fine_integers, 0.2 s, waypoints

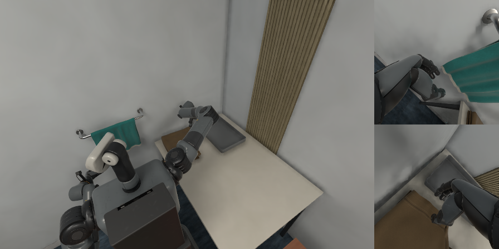R 548 -572 103, -2 30 -95, 4 -95 -31, 52, tips 10 21 122, 27 89 125, 6 89 125, -16 89 121. L 495 136 162, 43 -87 -24, -75 -49 44, 40, tips 17 -19 124, 26 -75 125, 6 -75 125, -15 -76 121. Base. Camera -384 -29 1034, 68 -36 -64, -52 -85 -8
54816,-57232,10262,-28309,-582,264,5171,1009,2055,12242,2739,8872,12474,560,8879,12465,-1637,8905,12090,49545,13649,16215,18569,-6207,10787,3974,1723,-1864,12394,2610,-7505,12461,560,-7471,12480,-1515,-7563,12106,0,0,0

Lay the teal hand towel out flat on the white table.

54542,-57103,12420,-28835,-723,213,5183,994,2032,12241,2770,8848,12476,560,8899,12467,-1646,8924,12091,49565,13667,16223,18573,-6205,10786,4013,1728,-1831,12397,2589,-7481,12493,560,-7491,12485,-1551,-7613,12101,-8,1,4
